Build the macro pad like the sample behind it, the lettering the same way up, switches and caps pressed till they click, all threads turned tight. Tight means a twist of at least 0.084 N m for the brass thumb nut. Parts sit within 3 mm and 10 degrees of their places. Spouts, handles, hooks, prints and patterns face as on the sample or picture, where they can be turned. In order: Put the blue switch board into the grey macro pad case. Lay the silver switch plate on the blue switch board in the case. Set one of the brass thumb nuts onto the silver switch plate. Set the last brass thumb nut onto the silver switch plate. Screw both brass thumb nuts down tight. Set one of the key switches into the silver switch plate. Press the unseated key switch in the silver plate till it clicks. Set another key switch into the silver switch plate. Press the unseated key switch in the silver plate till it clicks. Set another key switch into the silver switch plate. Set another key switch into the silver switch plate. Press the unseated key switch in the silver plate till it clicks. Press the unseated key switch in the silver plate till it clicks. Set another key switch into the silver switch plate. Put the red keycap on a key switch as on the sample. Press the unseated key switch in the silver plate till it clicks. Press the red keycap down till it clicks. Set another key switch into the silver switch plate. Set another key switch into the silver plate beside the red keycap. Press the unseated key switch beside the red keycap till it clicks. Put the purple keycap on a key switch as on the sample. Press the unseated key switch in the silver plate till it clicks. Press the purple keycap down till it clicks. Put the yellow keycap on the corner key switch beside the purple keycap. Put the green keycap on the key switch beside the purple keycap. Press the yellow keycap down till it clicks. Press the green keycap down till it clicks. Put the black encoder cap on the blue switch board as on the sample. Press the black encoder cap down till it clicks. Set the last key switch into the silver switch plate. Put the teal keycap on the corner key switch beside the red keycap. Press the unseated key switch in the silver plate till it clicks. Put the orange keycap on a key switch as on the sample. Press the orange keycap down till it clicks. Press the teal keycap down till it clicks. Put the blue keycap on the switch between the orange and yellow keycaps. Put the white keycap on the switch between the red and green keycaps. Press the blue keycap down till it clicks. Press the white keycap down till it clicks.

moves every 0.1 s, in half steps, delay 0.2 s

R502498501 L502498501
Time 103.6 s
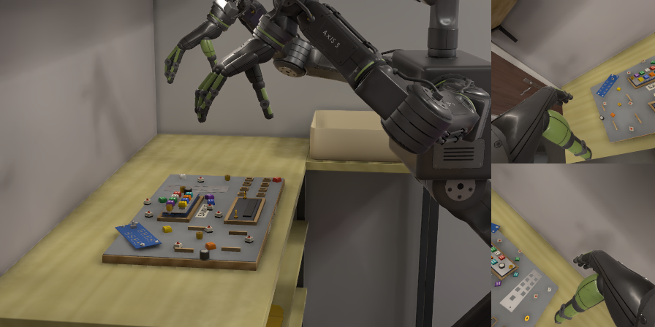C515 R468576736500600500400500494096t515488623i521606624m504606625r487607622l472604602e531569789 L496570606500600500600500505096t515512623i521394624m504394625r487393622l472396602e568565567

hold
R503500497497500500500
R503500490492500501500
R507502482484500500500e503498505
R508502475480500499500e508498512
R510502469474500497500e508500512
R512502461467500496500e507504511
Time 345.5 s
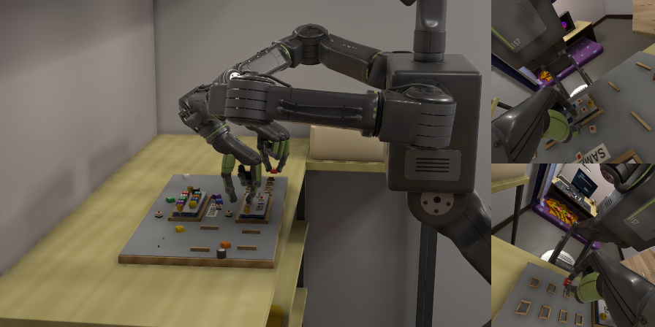C515 R517627722502600501594498466002t515535625i517559626m507544566r490540559l479540553e541559775 L497628671498599486402500518009t515471625i515436626m506456574r490459565l479461560e502568620

R492488460500582500500e530494523 L487486494502450501500
R489490460500582500500r499501499l500501500e532488521 L480488493502434501500e497496451
R488490458500580503500e532488521 L475490492503424503500e499494442
R488492461500578503500e530484517 L472492493503418503500e504492430
R490492463500578500500e525476511 L472494493504416501500e508492425
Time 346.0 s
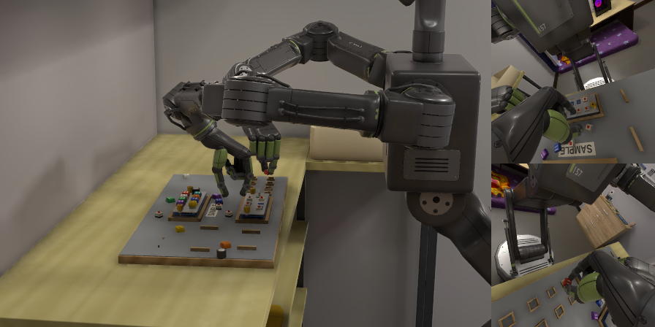C515 R513625711503600501542499409002t515535625i517559626m507545565r490542558l478541552e548558781 L492624670503599487403499474013t515472625i515434626m506456574r490460566l479461560e502566612

R491492464500576500500 L472492493504416501500e512490424
R493492468499562502500e511474499 L474492491503416503500e516486428
R495492472499550502500e506488499 L474494491502414504500e519478430
R496494476500546500500e500492497 L472496493502416504500e522472440
R495494478500546500500e495490493 L474496494502420504500e523464454
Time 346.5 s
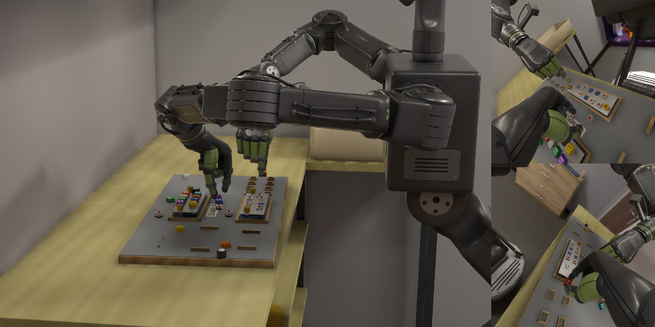C515 R510623702502600500478501403002t515535625i517559626m507545565r490542557l478541552e554551783 L485623669508600494452499413013t515472625i515433626m506456574r490460566l479461560e504563592

R495494478500546500500t502509497i500491497r500501500e489492491 L475494495500424503500e523452470
R494496476500546500500e483490486 L478494495500426503500e523438488
R494498476500550500500 L480496496500430503500e522426508
R495496475500552500500 L480496496500434503500e520428522
R492496475500552500500 L481494497500440503500e517436533
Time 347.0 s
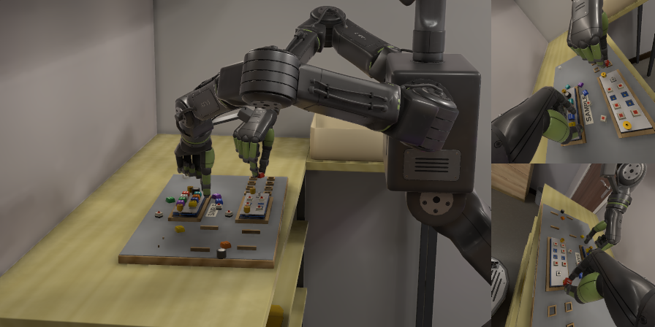C515 R507623696502600501438502421002t516535625i516559626m507545565r490542557l478541552e552548781 L477623668507600500523498403013t515473625i515433626m506456574r490460566l479461560e510551581

R492500475500552500500 L486496498502446501500e517440543
R491500474500554500500 L486498498500450500500e518438557
R492500472500558500500 L487498497497452500500e515452554
R493502471500560500500 L487498497497446500500e503486528
R493504471502560501500 L483498496499436502500e486522501
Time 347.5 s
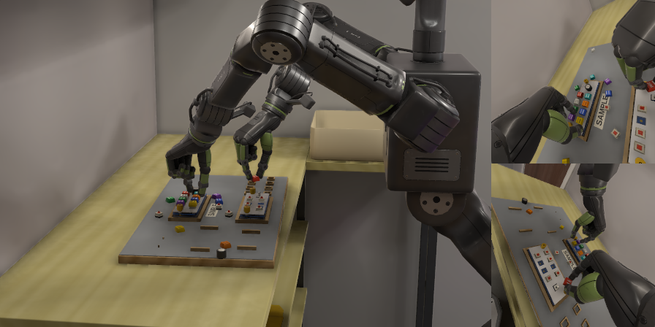C515 R504622689501600501408502461002t516535625i516559626m507545565r490543557l478541552e542545771 L472622667504600502569499428013t515473625i515433626m506456574r490460566l479461560e515533591

R492506472502554501500 L475498495500426503500e473546495
R494508479499540502500 L471498494500418503500e467556509
R497512487499526502500 L471498497499414502500e471542538
R500518497 L473500498496414502500
R503518503 L474500499494414501500e478530570
